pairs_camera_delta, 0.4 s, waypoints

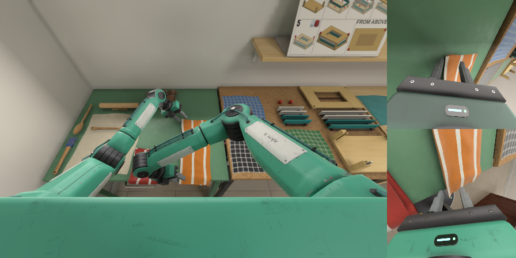R -67 230 685, 57 47 67, 82 -32 -47, 41. L -68 -63 887, 57 47 67, 82 -33 -47, 40. Base. Head 0 55. Camera 1506, 0 -57 -82

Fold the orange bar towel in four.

R: position x=-20 y=-18 z=-27 rotation rx=-1.7 ry=-8.0 rz=-2.0 | L: position x=-40 y=-8 z=-31 rotation rx=+4.7 ry=-0.1 rz=+4.6 | base forward=+0 left=+0 turn_left=+0.0
